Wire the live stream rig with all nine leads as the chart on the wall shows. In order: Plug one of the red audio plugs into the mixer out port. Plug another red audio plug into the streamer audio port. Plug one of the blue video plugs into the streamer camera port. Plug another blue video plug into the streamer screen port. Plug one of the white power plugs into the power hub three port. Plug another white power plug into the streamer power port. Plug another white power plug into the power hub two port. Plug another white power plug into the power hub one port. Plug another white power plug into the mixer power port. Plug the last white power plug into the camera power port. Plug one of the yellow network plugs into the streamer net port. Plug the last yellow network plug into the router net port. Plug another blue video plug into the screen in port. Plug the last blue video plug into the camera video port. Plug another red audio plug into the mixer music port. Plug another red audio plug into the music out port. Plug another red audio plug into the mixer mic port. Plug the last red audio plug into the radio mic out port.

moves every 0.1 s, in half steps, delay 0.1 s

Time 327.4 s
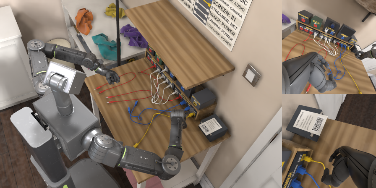C551 R574831470510556582532577444012t515522591i515557592m506536562r492534555l482533550e538786378 L472799506544547423434459437010t515477591i515445591m506463563r492466555l482467550e363760530

R546534537
R532524528
R520516520
R511508510
hold
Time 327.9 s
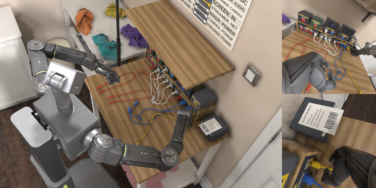C551 R582837476510556582532577444012t515522591i515557592m506536562r492534555l482533550e538788386 L472799506544547423434459437010t515477591i515445591m506463563r492466555l482467550e363760530

hold
hold
hold
R500502504
R500506509
R503510516
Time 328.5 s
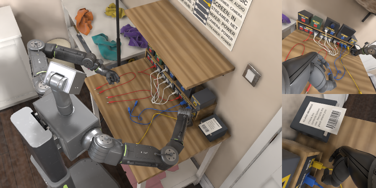C551 R582838477510556582532577444012t515522591i515557592m506536562r492534555l482533550e537789387 L472799506544547423434459437010t515477591i515445591m506463563r492466555l482467550e363760530

R502514521
R505514522
R504512518
R503506512
hold
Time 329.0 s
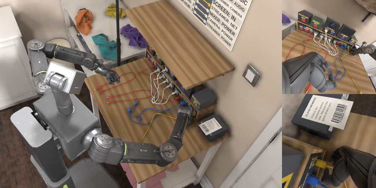C551 R583840481510556582532577444012t515522591i515557592m506536562r492534555l482533550e537790392 L472799506544547423434459437010t515477591i515445591m506463563r492466555l482467550e363760530

hold
hold
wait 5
Rt500505500i500495500
hold
Ri500495500
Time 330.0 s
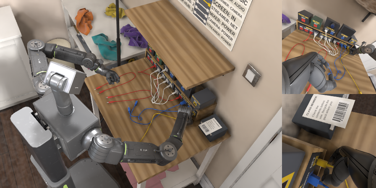C551 R583840482510556582532577444007t514525591i515553592m506536562r492534555l482533550e536790393 L472799506544547423434459437010t515477591i515445591m506463563r492466555l482467550e363760530

Rt500498500i501495500
Ri501495500
Ri500495500
R499498498i500495500
Ri501495499
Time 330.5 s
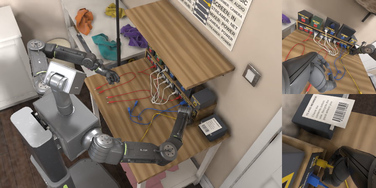C551 R583841482510556582532577444006t514523591i515547592m506536562r492534555l482533550e536790393 L472799506544547423434459437010t515477591i515445591m506463563r492466555l482467550e363760530

Rt500502499i500498499
Rt501507497i501495496m500500498r500500498l501500499
Rt501511495i502492494m500500497l501500498
Rt501509496i501492495r500500497
Rt501507497i501494497m500500497l501500498
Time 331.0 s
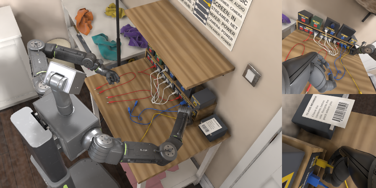C551 R583841482510556582532577444001t514527590i516544590m506536560r492534553l482533548e536790393 L472799506544547423434459438010t515477591i515445591m506463563r492466555l482467550e363760530

Rt501508497i501493497m500500497r500500498l500500498
Rt502509496i502492496r500500498
Rt502511495i502490495m500500497r500500498l500500498
Rt502512494i502489493r500500498
Rt502512494i502489493m500500497r500500498l500501498
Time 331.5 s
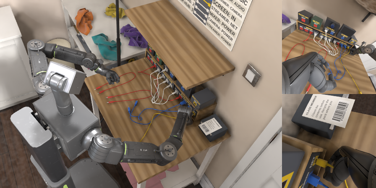C551 R583841482510556582532577444000t514530590i516542591m506537556r492534550l482533545e536790393 L472799506544547423434459437010t515477591i515445591m506463563r492466555l482467550e363760530

Ri502489493r500501498
Rt503511495i502489493m500500498r500501498l500501498
R502494499t503510495m500501498
R502492499t503511495r500501499l500501499
R503492501i502489492
R505492502
hold
R508492503t503511494r499501499
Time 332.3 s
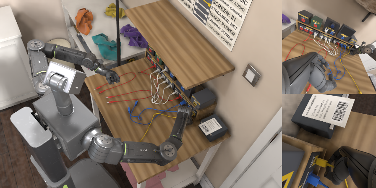C551 R583841482510556582532576444000t513533590i516541591m506538553r492535548l482535543e536790393 L472799506544547423433459437010t515477591i515445591m506463563r492466555l482467550e363760530

R511492504
R511492506
R511492506
R499498498500500500500
R499496498
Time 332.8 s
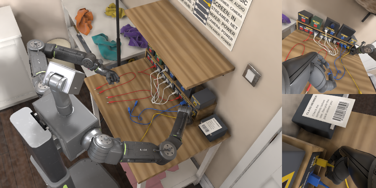C551 R583841482510556582532576444000t512534589i516541591m506538552r491536547l482535543e536790394 L472799506544547423433459437010t515477591i515445591m506463563r492466555l482467550e363760530

Ri503488491
hold
R501496497502500499500
hold
R502494499
R502492499
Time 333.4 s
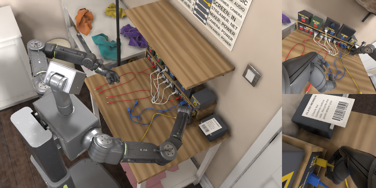C551 R583841482510556582532577444000t512534589i516541591m506538552r491536547l482535543e536790393 L472799506544547423434459437010t515477591i515445591m506463563r492466555l482467550e363760530

hold
hold
R501492502
R501494502
R503496501
R502496499
R502494499
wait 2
R504492500
hold
R505492502
R506494504
hold
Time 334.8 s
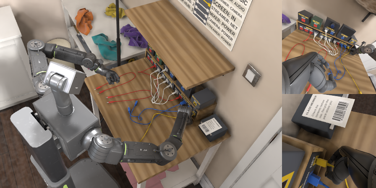C551 R583841482510556582531577444000t512534589i516541591m506538552r491536547l482535543e536790393 L472799506544547423434459437010t515477591i515445591m506463563r492466555l482467550e363760530

R509496505
hold
R508494503
hold
hold
R510492502
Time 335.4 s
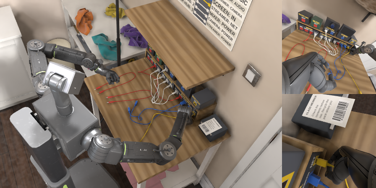C551 R583841482511556582531577444000t512534589i516541591m506538552r491536547l482535543e536790394 L472799506544547423433459437010t515477591i515445591m506463563r492466555l482467550e363760530

hold
R511492504
R509494507
R511494506
R511496506
hold
R511494506
hold
R511492504
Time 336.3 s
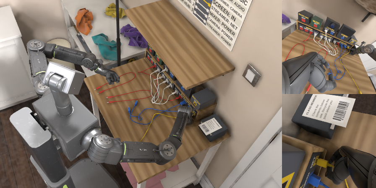C551 R584841482511556582531577444000t512534589i516541591m506538552r491536547l482535543e536790394 L472799506544547423433459437010t515477591i515445591m506463563r492466555l482467550e363760530

hold
hold
R502492499
R496492495
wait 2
R497494497
hold
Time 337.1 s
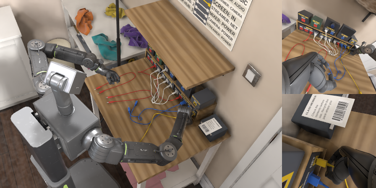C551 R583841482511556582532577444000t512534589i516541591m506538552r491536547l482535543e536790393 L473799506544547423434459437010t515477591i515445591m506463563r492466555l482467550e363760530

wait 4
R499492498
R498492496t504508496i502489493
Rt504504497i502492495
R498492496t503504498
Rt503505497i502491494
Rt503507496i502490493
Rt503508495i502489492
Rt504509494i503488491
Rt503507495i502490492m500500501r500500501
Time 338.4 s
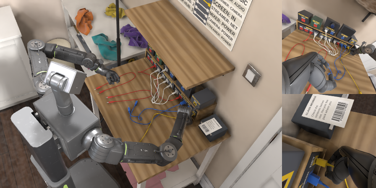C551 R583840482510556582532577444000t512534590i516541592m506538552r491536547l482535543e536790392 L473799506544547423434459438010t515477591i515445591m506463563r492466555l482467550e362760530

Rt503501498i501498497m500499504r501498502l501498502
Rt502495500i499508499m499499507r500499504l500499504
Rt502492501i499511500m499499507r500499505l500499504
R500496496499500498500t502492501i498510500m500500507l500499503
Ri499507500m500500504l500500502
Rt500498500i499502500m500500503r500500502
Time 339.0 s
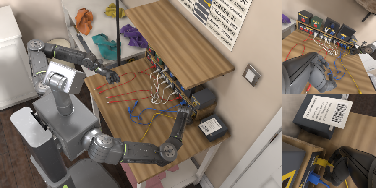C551 R583839482511556582532577444006t515527591i515553592m505536561r491534552l482533547e536790392 L472799506544547423433459437010t515477591i515445591m506463563r492466555l482467550e363760530

Ri500499500m500500501l500500501
R496498495r500500502l500500501
R496494491t500501500
R490484478l501500501
R482472464r500499501
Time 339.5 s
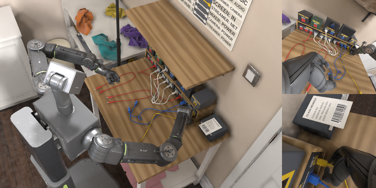C551 R583839481511556582532576444006t515526591i515553592m505536563r491534555l481534549e537790391 L472799506544547423434459438010t515477591i515445591m506463563r492466555l482467550e363760530

R467460449
R450448439
R433440435l500499501e506472414
R420436437
R424442446
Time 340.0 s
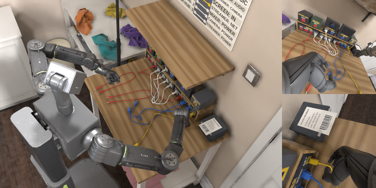C551 R575831471512556582532576444006t515526591i515553592m505536563r491533556l482533550e538786376 L472799506544547423433459438010t515477591i515445591m506463563r492466555l482467550e363760530

R436454458
R455470472
R474482485
hold
hold
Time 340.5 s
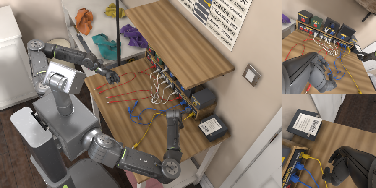C551 R565824464511556582532576444006t515527591i515553592m505536563r491533556l482532550e538783369 L472799506544547423434459438010t515477591i515445591m506463563r492466555l482467550e363760530

hold
hold
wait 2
R497502499
hold
hold
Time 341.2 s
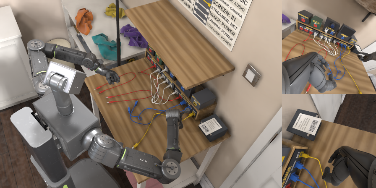C551 R565824464511556582532576444006t515527591i515553592m505536563r491533556l482532550e538783369 L472799506544547423434459437010t515477591i515445591m506463563r492466555l482467550e363760530

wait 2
R500500500t499496500i499503500
R503502501
R511508506
R523518512501500502500
R542532521
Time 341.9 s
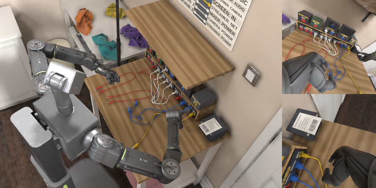C551 R566825465511556582532576444011t514523591i514556592m505536563r491533556l482532550e538784370 L472799506544547423434459437010t515477591i515445591m506463563r492466555l482467550e363760530

R557542532
R567548539
R567548543
R557542541
R545534537
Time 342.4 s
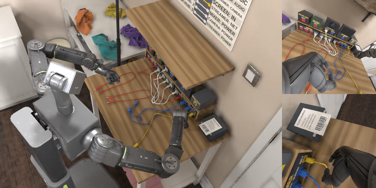C551 R577833472510556582531577444011t514523591i514556592m505536563r491533556l482532550e538788381 L473799506544547423434459437010t515477591i515445591m506463563r492466555l482467550e363760530

R532524528e498504546
R520516520
R511508510
hold
hold
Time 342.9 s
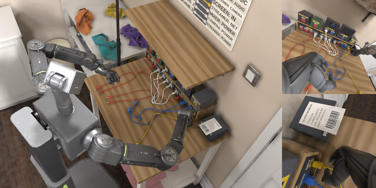C551 R582837477510556582531577444011t514523591i514556592m505536563r491533556l482532550e537789387 L472799506544547423434459437010t515477591i515445591m506463563r492466555l482467550e363760530

hold
hold
R499502503
R501504506
R503508512
R503512516501498497500
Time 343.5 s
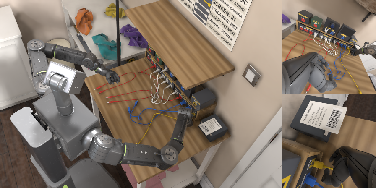C551 R583838478510556582532577444011t514523591i514556592m505536563r491533556l482532550e537789388 L472799506544547423434459437010t515477591i515445591m506463563r492466555l482467550e363760530

R503512516
R502510514
hold
R502502504
hold
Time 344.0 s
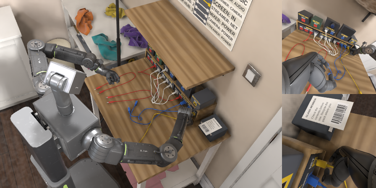C551 R584840481510555583533577445011t514523591i514556592m505536563r491533556l482532550e537790391 L472799506544547423434459437010t515477591i515445591m506463563r492466555l482467550e363760530

hold
hold
Rt500503500i500497500
Rt501505500i501495500
Ri501495500
Ri501495500
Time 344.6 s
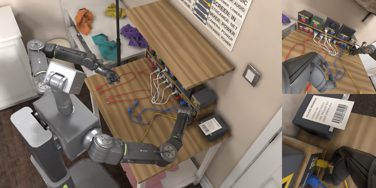C551 R584840481510555583533577445006t514526591i515552592m505536563r491533556l482532550e536790391 L472799506544547423434459437010t515477591i515445591m506463563r492466555l482467550e363760530

Rt500497500i500495500
Rt500497500i500499500
Rt501503498i501496497m500500499r500501499l500500499
Rt501510496i502492495m500500497r500500497l501500498
Rt501511495i502490494
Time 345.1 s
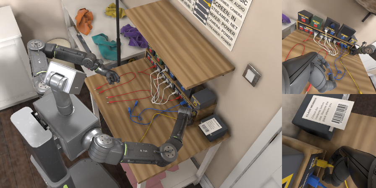C551 R584840481510555583533577445004t514526590i516548591m505536562r491534555l482533549e536790391 L472799506544547423434459438010t515477591i515445591m506463563r492466555l482467550e363760530

Rt501506497i501494497m500500497l501501498
Rt501504499i500496499m500500497r500500498l501500498
Rt502505498i500496498r500500498
Ri501496499m500500497r500500498l500500498
Ri501495498r500500498l500500498
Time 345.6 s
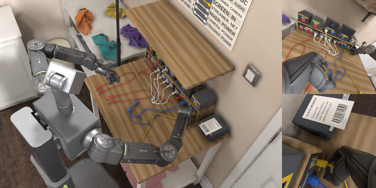C551 R584840481510555583533577445000t513529590i516546591m505536557r492533551l483533546e536790392 L472799506544547423434459437010t515477591i515445591m506463563r492466555l482467550e363760530

Rt502506498m500500497r500500498
Rt502507497i501493497r500500498l500501498
Rt502509496i501492496m500501498r500501498
Rt502511495i502491495
R500498500t502512494i502490494m500501499r500501499l500501499
R501496502t502512494i502490494r500501499
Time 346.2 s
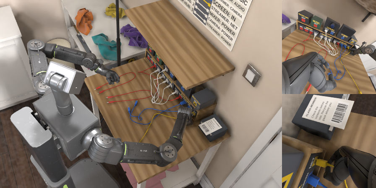C551 R583840481510555583533577445000t513531590i516543591m506537553r492534548l482534544e536790392 L472799506544547423434459438010t515477591i515445591m506463563r492466555l482467550e363760530

R499496503t503512494i502490494
R500496504i502490494r500501499
R502496506t503511493
R504496505
R506496504500500500500i502489493r499501499
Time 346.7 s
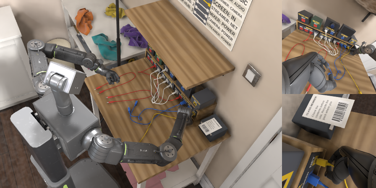C551 R583840482510555583533577445000t513534590i516542591m506538553r492535547l482535543e536790392 L472799506544547423433459437010t515477591i515445591m506463563r492466555l482467550e363760530

R509494505
R509494507
R512494508
R500500500t504510494
R500498500
